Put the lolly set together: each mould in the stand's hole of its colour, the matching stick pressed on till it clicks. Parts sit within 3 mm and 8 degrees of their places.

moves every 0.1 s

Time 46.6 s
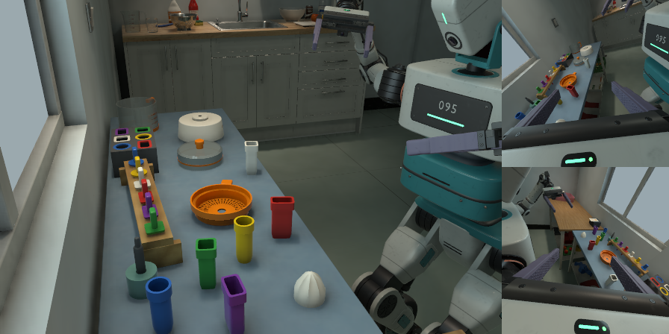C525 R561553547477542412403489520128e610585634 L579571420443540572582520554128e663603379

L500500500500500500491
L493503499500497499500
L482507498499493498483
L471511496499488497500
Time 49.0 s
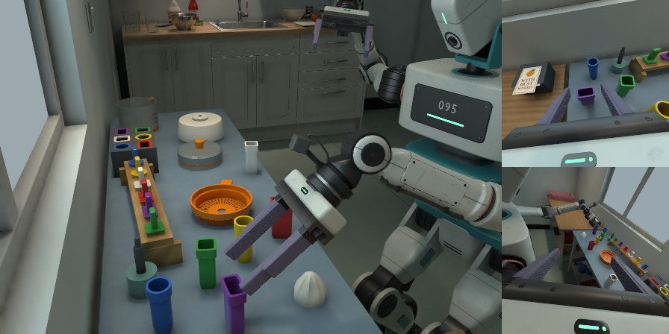C525 R561553547477542412403489520128e610585634 L494608382428566477469500595076e613592399

hold
hold
L500501499
L497508498
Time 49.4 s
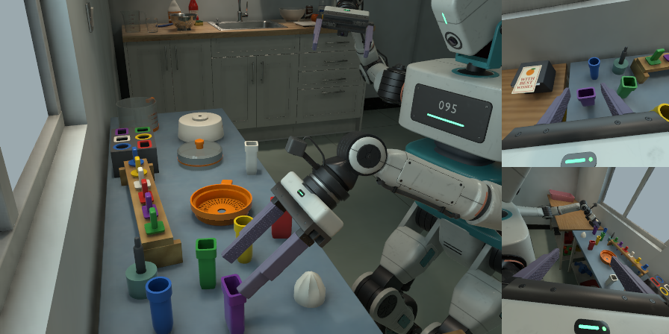C525 R561553547477542412403489520128e610585634 L493609382429566476468500595076e612592400

L495514498500500500460
L495515498500500500460
L495513498500499500460
L497508500
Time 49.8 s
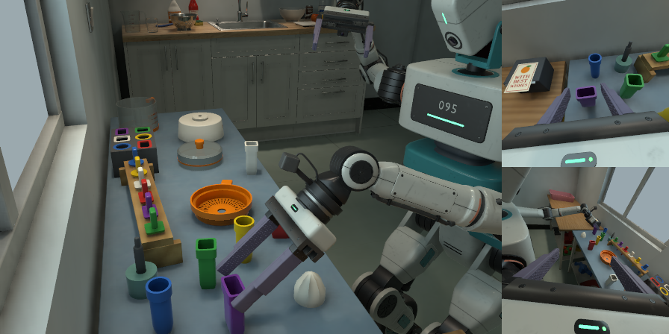C525 R561553547477542412403489520128e610585634 L491615381429566476467500595067e611593402

hold
L500500500500500501460
L500500499500500500490
L500500499500500500490
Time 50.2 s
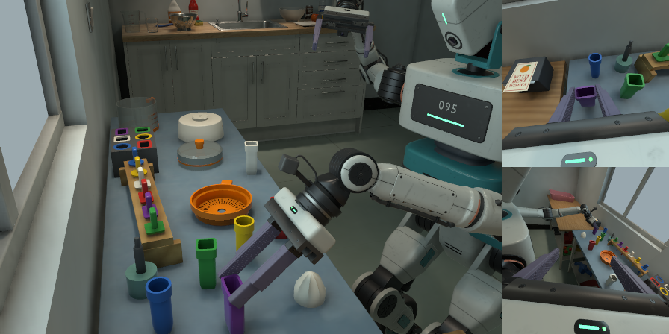C525 R561553547477542412403489520128e610585634 L491615381429566475467500594050e611594402

L500500500500501500490
hold
L500500500500500500500
hold
L500497500
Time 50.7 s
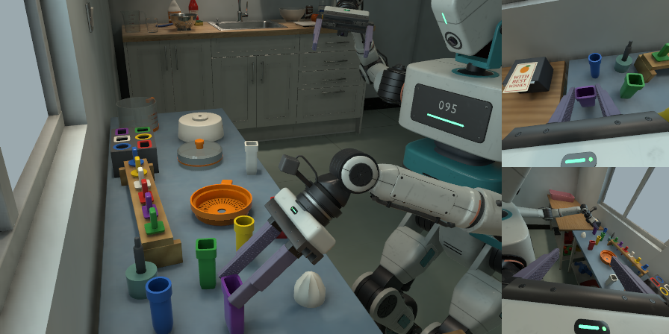C525 R561553547477542412403489520128e610585634 L491615381429566476468500595050e611594402

L500486500
L500472501
L500459503
L501452505500498500500e490476508
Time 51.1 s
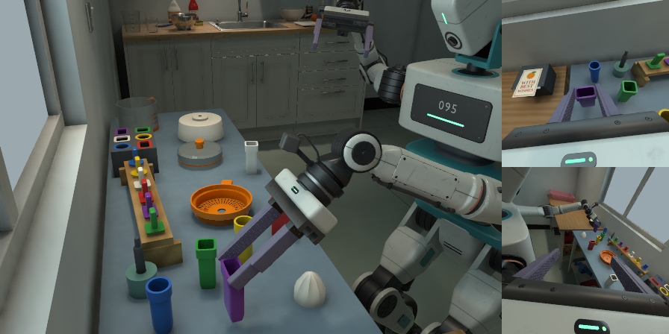C525 R561553547477542412403489520128e610585634 L491604381428566476468500595050e609587402

L502453514500496500500e490477510
L503458525499494500500
L505470537499491500500
L506482545500489499500
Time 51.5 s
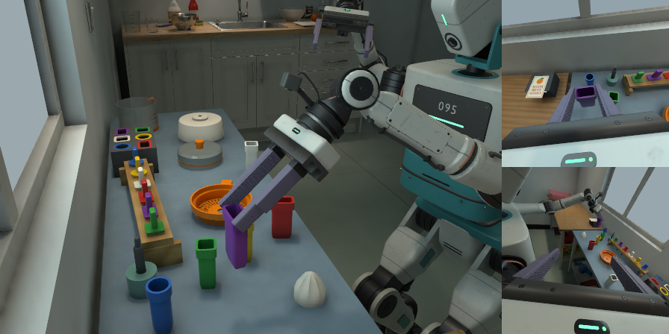C525 R561553547477542412403489520128e610585634 L493586392431565469459500591050e605579407

L506493548500488499500e489489518
L506498547500488500500e489486518
L505500538501491500500e492485515
L504501526501494500500
